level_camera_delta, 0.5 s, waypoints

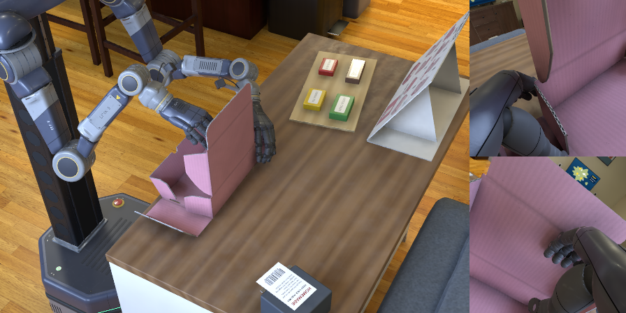R -120 1139 1300, 32 94 -10, 83 -33 -45, 60, tips 15 9 124, 21 85 125, 4 84 125, -12 85 122, -28 87 109. L -15 1294 1424, -26 85 -45, -62 22 76, 96, tips 17 14 123, 20 -106 124, 4 -106 125, -12 -106 122, -28 -105 102. Base. Camera 1320, -3 68 74, 100 4 0

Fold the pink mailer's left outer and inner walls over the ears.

R581520454507501514501t500499500i499500500m501501501r500500500l500500500 L494516499498501498495t486494500i502502500m500500500r500500500l500500501 B500500500
